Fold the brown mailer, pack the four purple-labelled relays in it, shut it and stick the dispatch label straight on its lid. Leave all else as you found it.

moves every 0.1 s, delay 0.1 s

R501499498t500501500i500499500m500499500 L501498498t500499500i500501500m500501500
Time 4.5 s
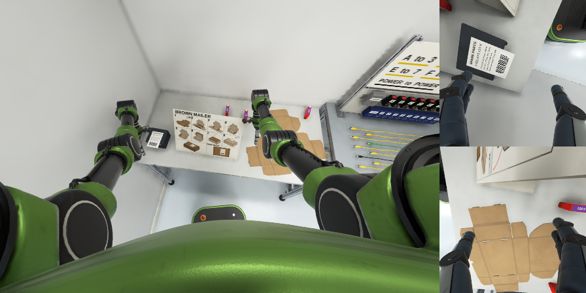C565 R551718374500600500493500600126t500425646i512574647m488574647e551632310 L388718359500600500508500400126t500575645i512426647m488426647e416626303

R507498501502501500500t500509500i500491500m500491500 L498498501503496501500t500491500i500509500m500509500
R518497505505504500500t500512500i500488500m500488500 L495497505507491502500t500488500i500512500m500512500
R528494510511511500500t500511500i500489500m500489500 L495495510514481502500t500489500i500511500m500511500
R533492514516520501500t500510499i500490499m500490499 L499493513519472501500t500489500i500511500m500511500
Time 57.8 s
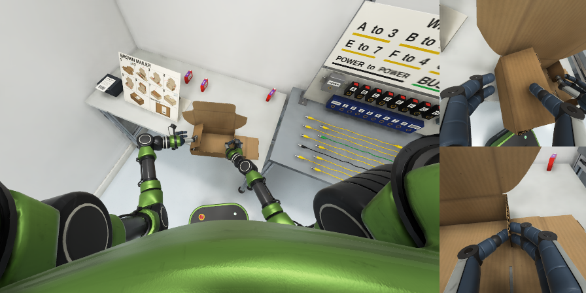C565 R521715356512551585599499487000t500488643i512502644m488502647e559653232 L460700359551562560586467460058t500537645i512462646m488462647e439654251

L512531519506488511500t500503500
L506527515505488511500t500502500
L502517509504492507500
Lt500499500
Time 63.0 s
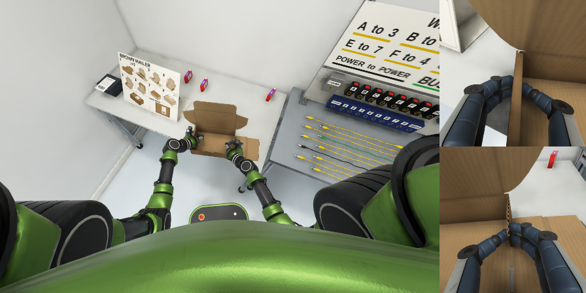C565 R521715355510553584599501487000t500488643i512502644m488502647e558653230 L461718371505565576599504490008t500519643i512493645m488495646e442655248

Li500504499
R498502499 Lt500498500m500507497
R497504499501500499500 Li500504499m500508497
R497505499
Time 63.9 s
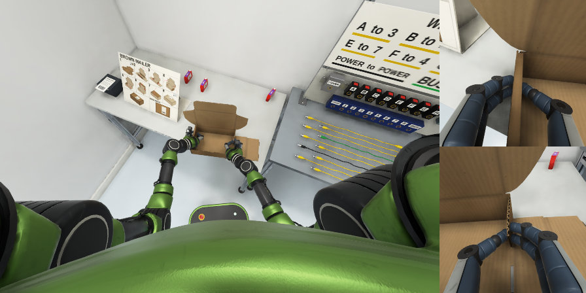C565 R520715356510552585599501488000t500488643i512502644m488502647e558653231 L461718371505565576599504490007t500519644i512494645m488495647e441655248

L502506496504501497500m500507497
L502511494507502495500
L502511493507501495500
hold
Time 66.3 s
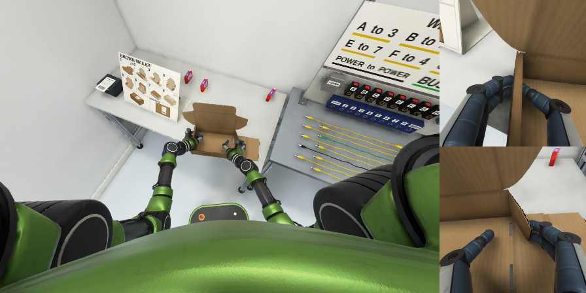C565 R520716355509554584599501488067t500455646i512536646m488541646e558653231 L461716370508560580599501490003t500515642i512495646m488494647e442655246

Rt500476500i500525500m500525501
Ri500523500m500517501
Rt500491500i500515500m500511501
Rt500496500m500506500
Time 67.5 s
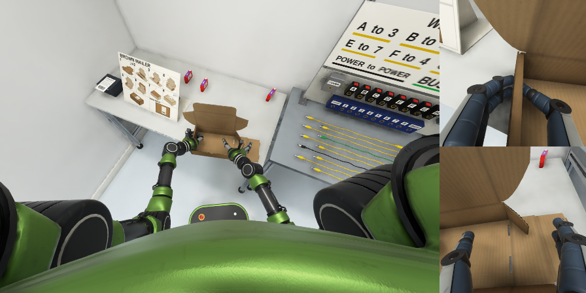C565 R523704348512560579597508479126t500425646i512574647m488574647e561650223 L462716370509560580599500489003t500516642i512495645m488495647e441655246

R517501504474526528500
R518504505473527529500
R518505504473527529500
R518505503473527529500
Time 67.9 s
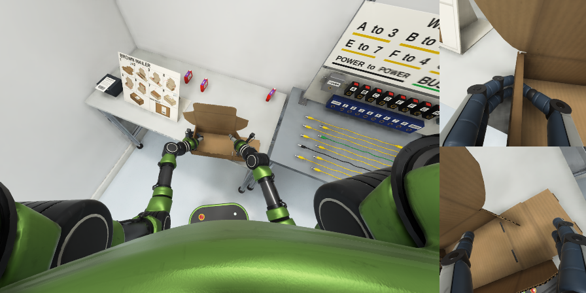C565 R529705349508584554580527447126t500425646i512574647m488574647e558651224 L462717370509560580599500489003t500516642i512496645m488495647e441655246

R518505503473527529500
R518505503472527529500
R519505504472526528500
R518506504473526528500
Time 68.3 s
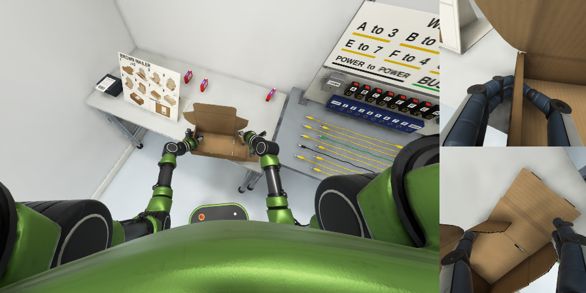C565 R535707349489596525548528417126t500425646i512574647m488574647e552653233 L462717370509560580599500489003t500516642i512496645m488495647e441655246

R519508504473526528500
R516513502476523525500
R512519501483517518500
R507519500490510511500
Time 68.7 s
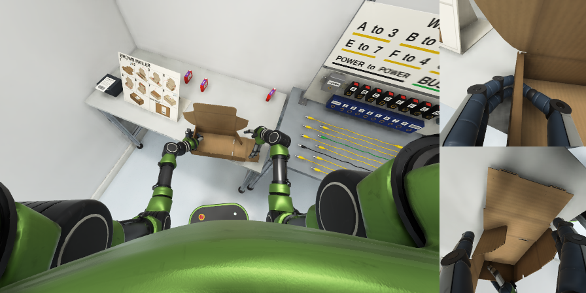C565 R540710350462592504515510402126t500425646i512574647m488574647e551655244 L462717370509560580599500489003t500516642i512496645m488495647e441655246

R503513500
hold
hold
R500500499
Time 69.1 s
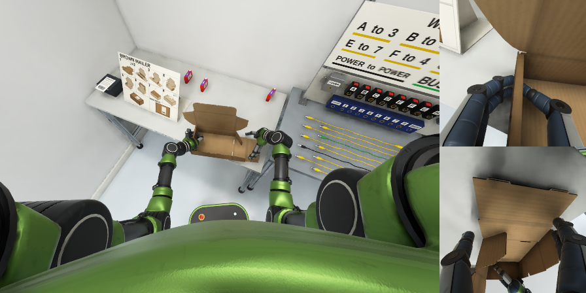C565 R541715350456590501509505401126t500425646i512574647m488574647e551655248 L462716370509560580599500489003t500516642i512496645m488495647e441655245

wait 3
Rt500498499i500502499m500502499
Rt500491495i500509495m500509495
Rt500481488i500519489m500519489
Rt500476484i500525485m500524485
Rt500480486i500521486m500521486
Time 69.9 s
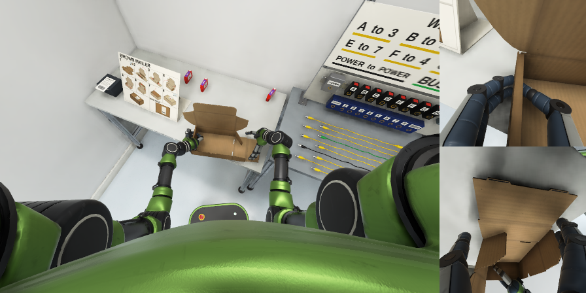C565 R541715350456590501509505401126t500417641i512581643m488582643e551655248 L462717370509560580599500489003t500516642i512496645m488495647e441655246

Lt500481492i500519490m500525485
hold
Rt500499498
Ri500501499
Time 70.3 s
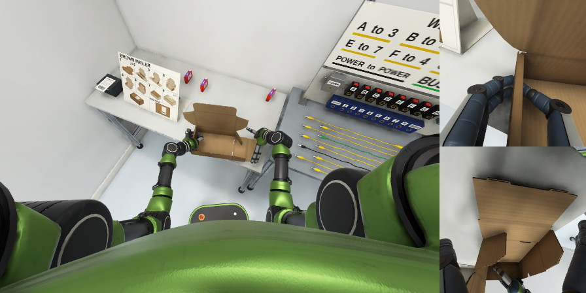C565 R541715350456590501509505401126t500397628i512602630m488602629e551655248 L462717370509560580599500489003t500516643i512496645m488496647e441655246

B500503497
B501511489
B502524477
B503537465
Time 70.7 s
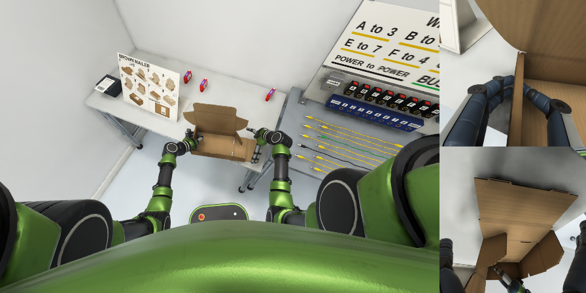C565 R541715350456590501509505401126t500399628i512602629m488602629e550655248 L461716370509560580599501489003t500516643i512496645m488496647e440655245

B503547455
B505556447
B506562441
L500501500 B507565438
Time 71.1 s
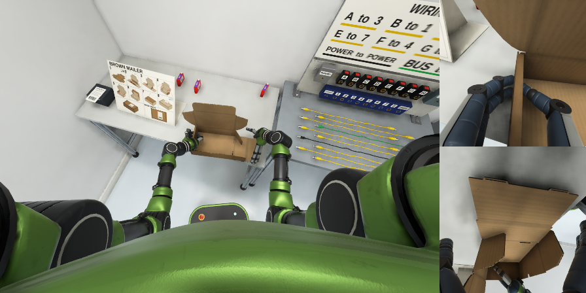C565 R541715350456590501509505401126t500399628i512602629m488602629e550655248 L461716370509560580599500489003t500516643i512496645m488496647e441655246

B507565437
B507564439
B506559443
B504552450
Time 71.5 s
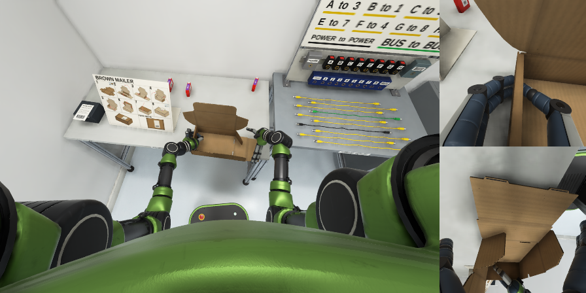C565 R541715350456590501509505401126t500399628i512602629m488602629e552655248 L462717370509560579599500489003t500516643i512496646m488496647e442655246

L501501500502501500500 B503542460
B502531471
B502518482
hold
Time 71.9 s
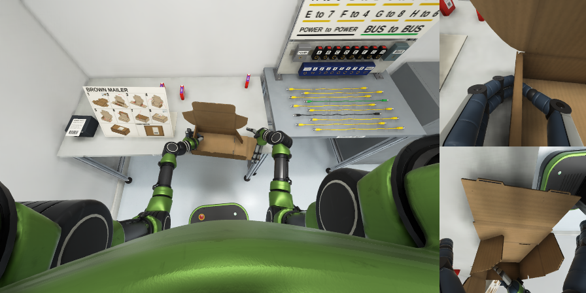C565 R542715350456590501509505401126t500399628i512602629m488602629e553655248 L463717370509560579599500489003t500516643i512496646m488496647e443655246

L503500500
hold
hold
hold
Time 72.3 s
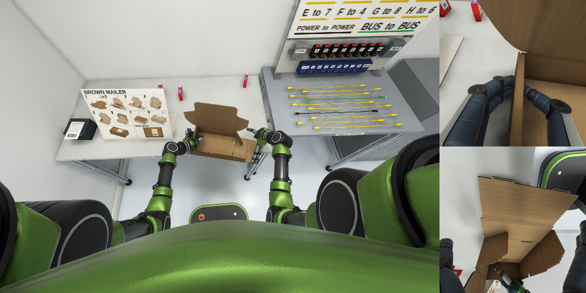C565 R541715350456590501509505401126t500399628i512602629m488602629e551655248 L462717369509561579599501489003t500516643i512496645m488496647e441655246

hold
hold
hold
hold
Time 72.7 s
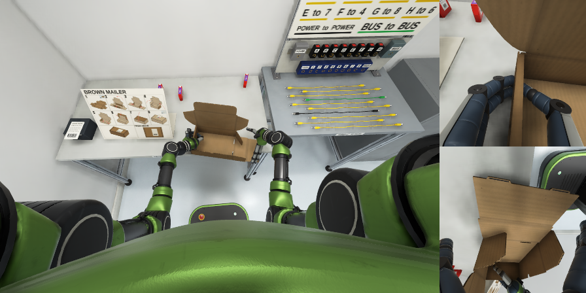C565 R541715350456590501509505401126t500399628i512602629m488602629e552655248 L462717370509560579599500489003t500516643i512496646m488496647e442655246

R492500493499506515500t500508505i500492504m500492504 L500501499504500499500
R483500488499512528500t500513509i500486508m500487508 L499503499507500499500
R478500489499512529500t500513509i500488507m500488507 L499503498508500499500
R480500495500507520500t500512508i500488508m500489507
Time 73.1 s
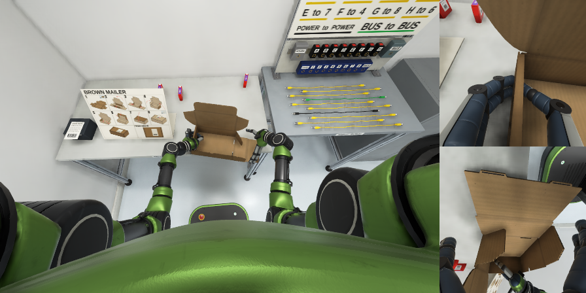C565 R539715348445583503503505400126t500405632i512595633m488595633e551655246 L462716370509559580599500489003t500516643i512496646m488496647e441655245

R486499500500502510500t500512508i500488508m500490507 L500505499
Rt500511507i500488508m500487508
R497498501500500502500t500510506i500488507m500487508 Lt500479490m500523487
Rt500511503i500489504m500499500
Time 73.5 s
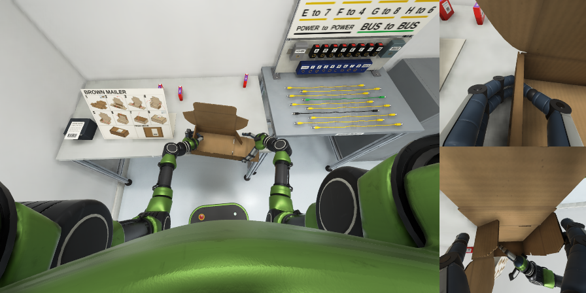C565 R533714348431572506496505400126t500420642i512581642m488583641e550655245 L461716370508559581599501489003t500516643i512496646m488496647e441655246

R499498500500500501500t500511502i500489503
R499498500500500501500t500512500i500489501m500505497
R499498500t500511500i500500501
R499498500500500501500t500510499
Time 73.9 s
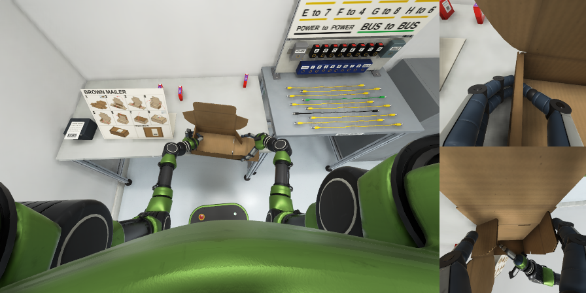C565 R533714348430571506496505400125t500433646i512569647m488581642e550655246 L461716370508559580599501490003t500516643i512496646m488496647e441655246

R499498500500500501500t500511500
R499498500t500511500
R499498500500500501500t500512500
R499498500t500499500m500499501
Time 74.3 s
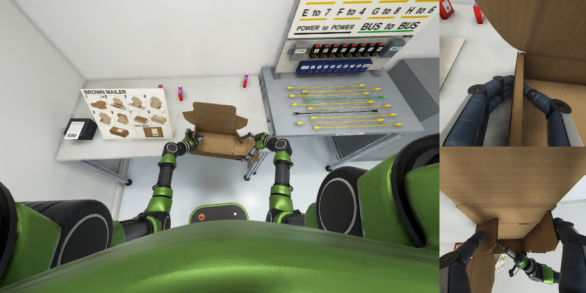C565 R533713348429570506496505400114t500447646i512573647m488583641e550655246 L461716370508559580599501490003t500516643i512496646m488496647e441655246

R499498500500500502500t500504500i500493502m500493503
R499498500t500514499i500484504m500485506
R499498500t500527496i500475505m500477507
R498498501501500501500t500525496i500477504m500479506
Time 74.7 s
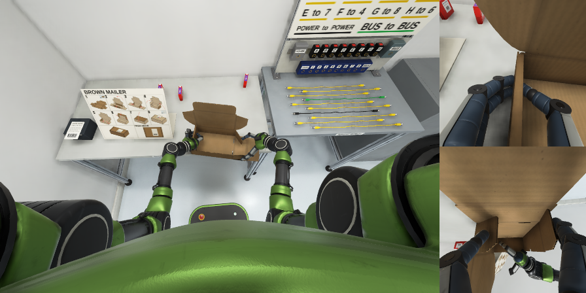C565 R532713348428569506496505400102t500454646i512568648m488577644e550655246 L461716370508559580599501489003t500516643i512496646m488496647e441655246

R498499501t500526493i500475500m500472505
R497500500t500519494i500475495m500476501
R497500500500500501500t500514495i500479494m500480499
Rt500513496i500480493m500479495
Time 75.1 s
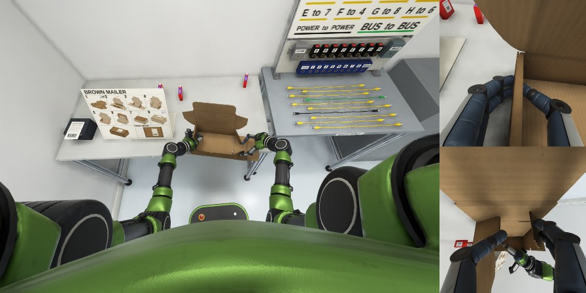C565 R532712348427568507496506400042t500485639i512540650m488548651e550655246 L461716370508559580599501490003t500516643i512496646m488496647e441655246

R498500501500500502500t500467508i500510499m500498496
Rt500465508m500502496
Rm500507497
R499499500t500480501m500505498 Lt500482491i500522488m500526485
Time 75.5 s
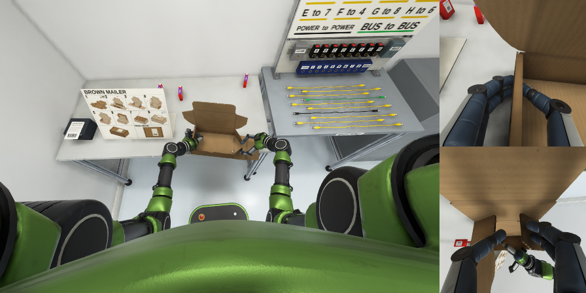C565 R531713348426567507496505400047t500473644i512535646m488538646e551655246 L461716370507559580600501490003t500515642i512494646m488495648e441655246

Rt500485500m500504499
Rt500486500m500501501
R500500500t500487500 L500500500500500500500
Rm500499502
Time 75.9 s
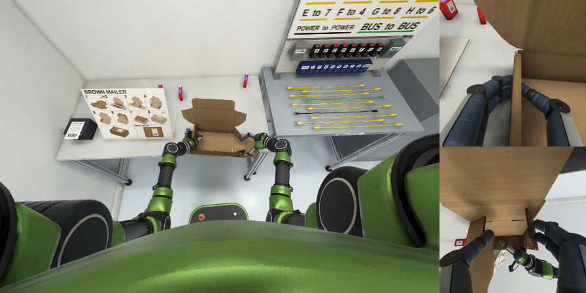C565 R531712348426567507495506400067t500459645i512542646m488543645e551655246 L460716371506559581600501492003t500514642i512494646m488494648e442655246

hold
Rt500497501m500499501
Rt500500501
Rt500502501
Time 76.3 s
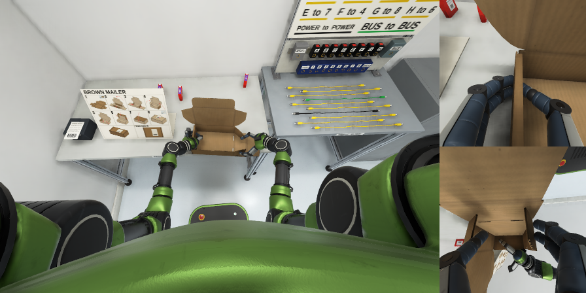C565 R531712348426567507495505400076t500449645i512542646m488543647e550655245 L460716370504561579600502493003t500516643i512495646m488496647e441655245

Rt500503500
Rt500504500
Rt500504500 L502501498504502499500
R499499500t500504500 L504503495509505497500i500520488m500524486
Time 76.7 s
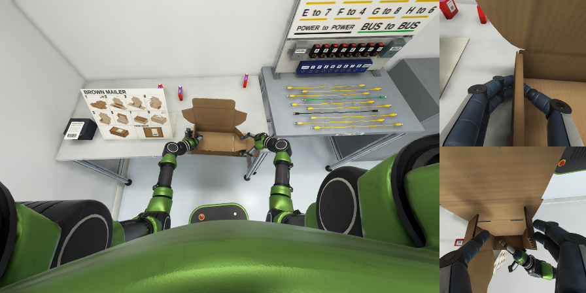C565 R531712348426567507495505400073t500453646i512542646m488542647e550655245 L460716370505560580600502493003t500516643i512496646m488496647e441655245

R498499501499499500500 L505505494512506496500
R498499501499499501500t500501500
R497500501 Lt500479490i500519489m500523487
R498500500500500501500 Lt500477489i500518490m500521488
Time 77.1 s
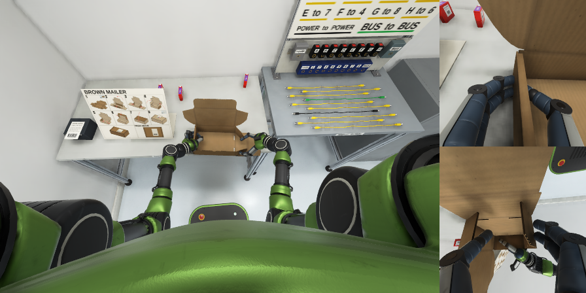C565 R531712348426567506496505400068t500457646i512542646m488542647e551655246 L462717369511554584599499488004t500518643i512496645m488498646e441655245

R498500500500500501500
R498500500
R497499500500500501500
Rm500499500
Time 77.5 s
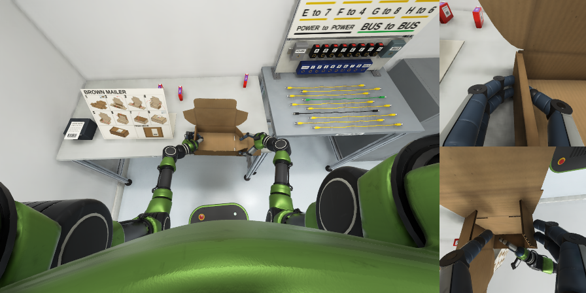C565 R530712348425566506496504400068t500457646i512542646m488543647e551655247 L462717369512553584599499487004t500517643i512496645m488497646e441655245

R497499499500500501500
R497500499500500501500
R495500500m500498500
R490500501501501501500 Lm500520489
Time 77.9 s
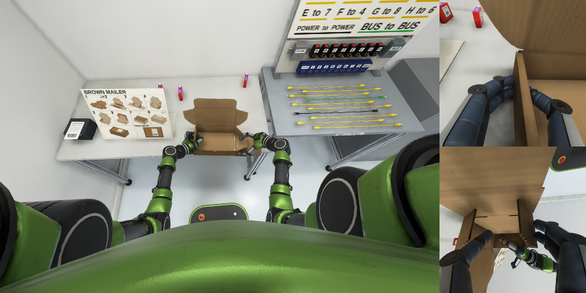C565 R529712348424565506496504400069t500457646i512542646m488543647e551655246 L462717369512553584599499487004t500517643i512496645m488497646e441655245

R484500502
R478500503502501500500
R474499504502501500500m500496500
R471499505503502500500m500494500
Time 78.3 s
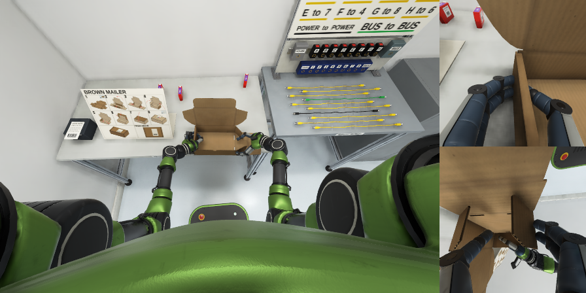C565 R525712349424564506496505400070t500457646i512542646m488545646e551655246 L461717370511553584599499488004t500517643i512496646m488497646e441655245

R471499505503502500500m500494500
R471499505503502500500m500494500
R473499505i500495501m500493500
R476499505502502500500
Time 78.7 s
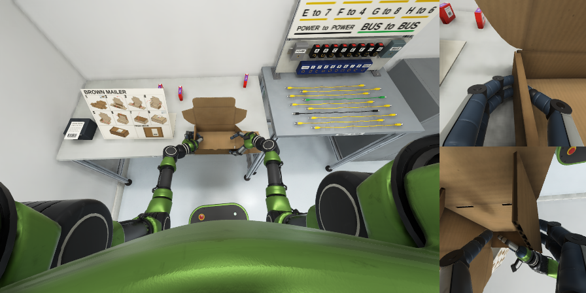C565 R516712350424564509495508400071t500457646i512546646m488545646e551655245 L461717370510552585599499489004t500517643i512495646m488497647e441655245

R482499504i500494501m500492500 L502501497
R489499503502501500500i500493500
Ri500492500m500491500
Ri500491500
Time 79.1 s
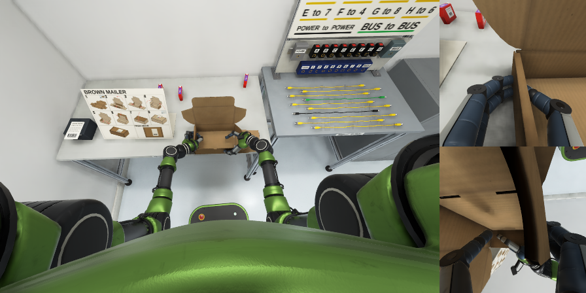C565 R509712351424565510494509401071t500457646i512546647m488545646e552655245 L461717370509552585599499490004t500516643i512495646m488496647e441655245

Ri500491499m500490499 Li500521489
Ri500491499
R501498502t500495500i500496500m500495500
R510496501499501500500t500494500i500499500m500499501
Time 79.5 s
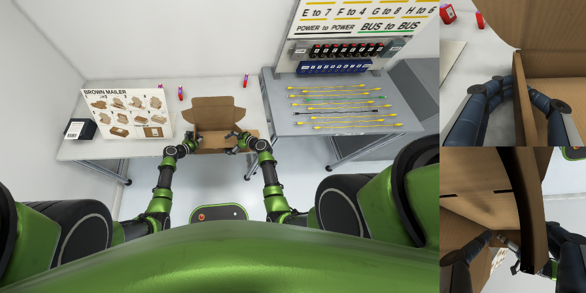C565 R509712351424564510495510401069t500457646i512543647m488543646e552655245 L461717370509552585599499490004t500516643i512494646m488496647e441655245

R521492500498500500500m500500501
R537485497497499499500i500499500m500500501
R548476493496498498500i500499500m500499500
R553466490496499494500i500499500m500499500
